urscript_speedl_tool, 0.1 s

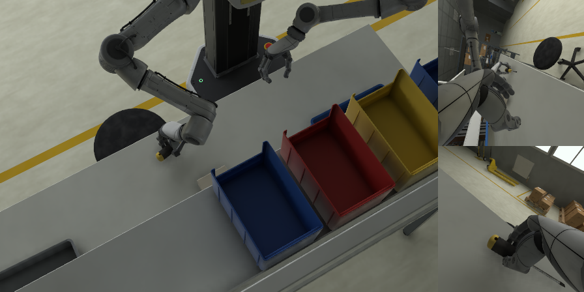R -191 1842 784, -9 98 -17, -71 6 70, 25, tips 15 28 134, 25 71 135, 6 69 135, -12 66 131. L 180 1741 1012, 5 82 -57, 96 11 25, 51, tips 13 -17 134, 25 -85 135, 7 -85 135, -11 -85 131. Camera 1878, -1 92 39, 100 1 0

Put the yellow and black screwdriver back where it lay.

speedl(in_tool([0.011, 0.005, 0.042, 0.02, 0.00, -0.21]), a=5) # right
rq_move(229) # right
set_thumb([0.000, 0.000, 0.000]) # right
set_index([0.000, 0.000, 0.000]) # right
set_middle([0.000, 0.000, 0.000]) # right
set_ring([0.000, 0.000, 0.000]) # right
speedl(in_tool([-0.004, 0.001, 0.000, 0.00, 0.00, 0.00]), a=5) # left
rq_move(129) # left
set_thumb([0.000, 0.000, 0.000]) # left
set_index([0.000, 0.000, 0.000]) # left
set_middle([0.000, 0.000, 0.000]) # left
set_ring([0.000, 0.000, 0.000]) # left
